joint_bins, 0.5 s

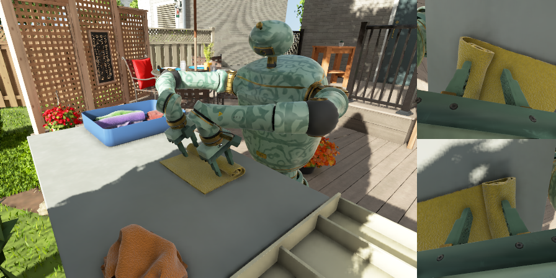R joints 115 19 -100 85 -100 115 110, 505 -75 835, -39 -1 -92, -92 -9 39, 49. L joints 115 26 -99 90 156 -117 13, 499 112 837, -40 1 -92, 92 3 -40, 49. Torso joints 152. Base. Camera 975 620 1232, -58 -72 -39, -78 62 1

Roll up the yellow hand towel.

140 141 138 169 104 105 169 113 139 143 140 171 79 151 144 114 128 128 128 128
